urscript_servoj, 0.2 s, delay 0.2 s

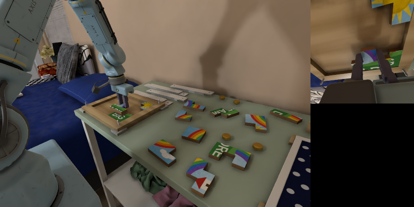R joints -27 36 1 116 -10 32 22, 464 217 48, 1 0 -100, 0 -100 0, 28. Torso joints 472. Base. Camera 119 -381 341, 60 67 -42, 71 -70 -10
servoj([-0.4800, 0.6317, 0.0177, 2.0206, -0.1709, 0.5572, 0.3756])
rq_move(156)
set_torso([0.472])
set_base([0.000, 0.000, 0.0000])

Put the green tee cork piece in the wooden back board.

servoj([-0.4776, 0.6354, 0.0170, 2.0210, -0.1701, 0.5518, 0.3752])
rq_move(183)
